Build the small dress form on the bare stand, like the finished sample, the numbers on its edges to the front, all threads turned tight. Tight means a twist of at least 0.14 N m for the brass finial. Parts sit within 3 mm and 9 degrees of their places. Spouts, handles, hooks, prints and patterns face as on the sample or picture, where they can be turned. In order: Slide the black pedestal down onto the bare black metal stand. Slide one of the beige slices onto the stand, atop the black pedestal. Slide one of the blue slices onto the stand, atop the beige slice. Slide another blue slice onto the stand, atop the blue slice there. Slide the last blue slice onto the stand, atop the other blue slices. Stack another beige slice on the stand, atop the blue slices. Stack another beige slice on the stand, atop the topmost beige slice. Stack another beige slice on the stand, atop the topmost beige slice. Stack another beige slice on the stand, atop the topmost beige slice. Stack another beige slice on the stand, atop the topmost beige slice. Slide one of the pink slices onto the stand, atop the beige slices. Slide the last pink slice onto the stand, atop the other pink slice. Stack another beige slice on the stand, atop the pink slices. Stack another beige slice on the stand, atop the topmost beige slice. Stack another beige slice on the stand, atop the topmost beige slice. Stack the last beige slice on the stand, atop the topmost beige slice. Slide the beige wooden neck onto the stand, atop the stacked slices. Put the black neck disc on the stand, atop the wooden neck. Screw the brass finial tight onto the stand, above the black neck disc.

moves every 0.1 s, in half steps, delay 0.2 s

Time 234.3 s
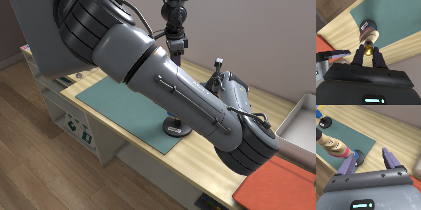C541 R537669463499567574600500502079e535601338 L506651478500600500484500599028e480554541

R488500508510466502500
R487500506508464504500
R487498506508464504500
R490498506508464504500
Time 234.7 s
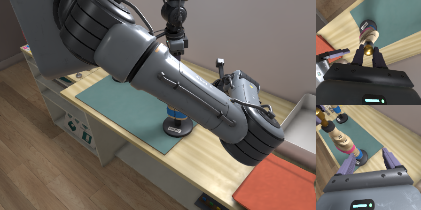C541 R535669465478561576596500529079e538599343 L506651478500600500484500599028e480554541

R487500506508464506500
R488498505508464506500
R487500503507464505500
R488500505507464505500
